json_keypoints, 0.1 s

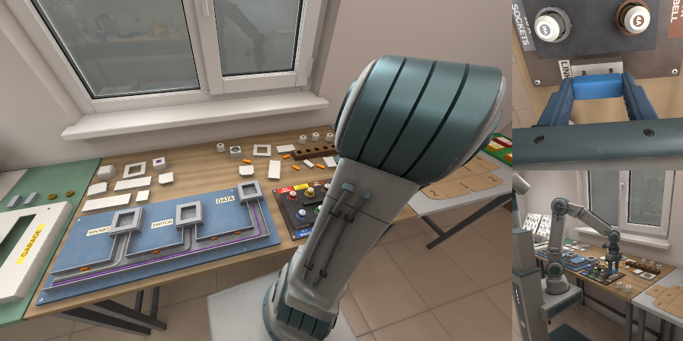R 283 -298 62, 0 1 -100, 100 -7 0, 49. Base. Camera 1 125 550, 68 -22 -70, -31 -95 0
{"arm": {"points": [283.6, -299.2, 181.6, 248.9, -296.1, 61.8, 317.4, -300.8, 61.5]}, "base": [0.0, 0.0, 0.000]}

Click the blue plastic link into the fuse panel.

{"arm": {"points": [283.5, -299.2, 179.6, 253.9, -296.4, 59.7, 312.5, -300.5, 59.5]}}
